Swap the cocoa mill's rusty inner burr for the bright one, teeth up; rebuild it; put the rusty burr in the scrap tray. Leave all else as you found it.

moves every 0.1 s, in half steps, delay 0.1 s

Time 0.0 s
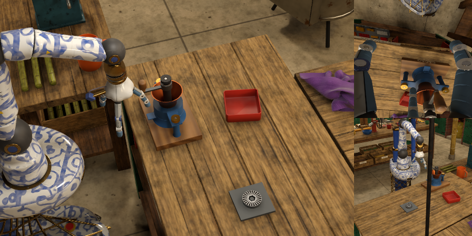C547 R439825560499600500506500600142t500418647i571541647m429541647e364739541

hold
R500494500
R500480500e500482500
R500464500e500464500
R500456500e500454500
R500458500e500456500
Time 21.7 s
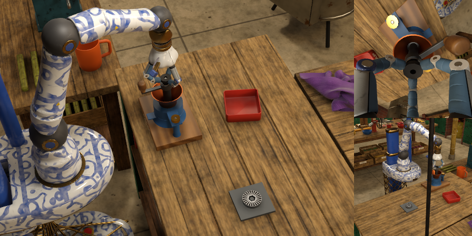C547 R472822590501600500425500566029t500477631i519511632m480511631e412733542

R500498498500406498500t500499500i501500500m499500500
R500498500500496500500t500499500i501500500m499501500
R500498500502578500500t500498500i502500500m499501500
R500500500502616500500t500498500i502501500m499501500
R498498500502624501500t500497500i503502500m497502500
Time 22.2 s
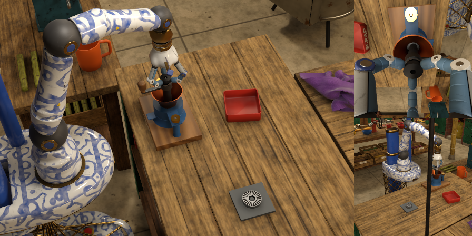C547 R472822590500600500407500538033t500475631i521512632m478512632e412733542

R500500500500622502500
R502500500500622502500
R500500500500622502500i501501500
R500500500502624500500t500499501i501501500
R500500500502624500500
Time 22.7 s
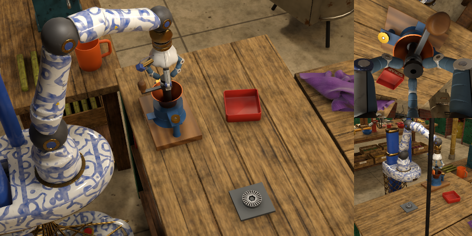C547 R472822590500600500493500600040t500472631i524514632m475513632e411732544

R500498500500622502500t500499501i501500500m500501501
R500498500500622502500
R500500500502622500500
R500500500502622500500
R500500500502622501500
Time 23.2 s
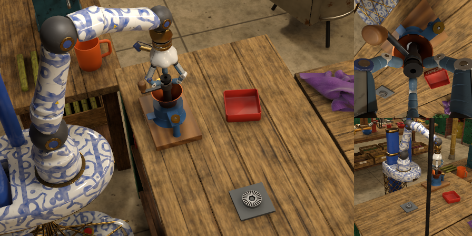C547 R472822590500600500587500549042t500471633i525514632m475514633e410732545

R500500500500622502500
R500498498500622500500
R500498500502622500500
R500500500502622500500
R500500500502622501500
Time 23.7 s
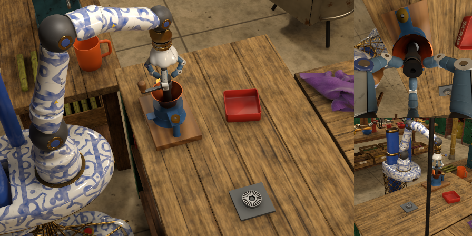C547 R472822590500600500582500443042t500471633i525514632m475515633e409732546

R500500500500622502500
R500500500500622500500
R500500500500622500500t500505500i497498500m504498500
R500498500502622500500t500506500i496498500m504497500
R500498500502608500500i496498500m505497500
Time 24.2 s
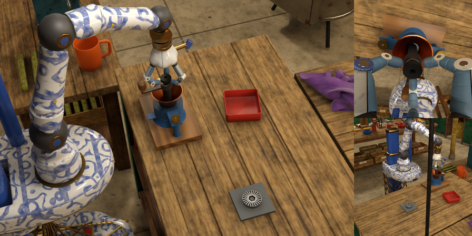C547 R472822590500600500485500401040t500472633i524514632m476514633e408732548

R500500500500564500500t500503500i496498500m504498500
Rt500500499i498499499m503498498
R500500500500502500500t500503497i493496496m507495495
Rt500507495i489494493m511492492
R500498500500484500500i489494493
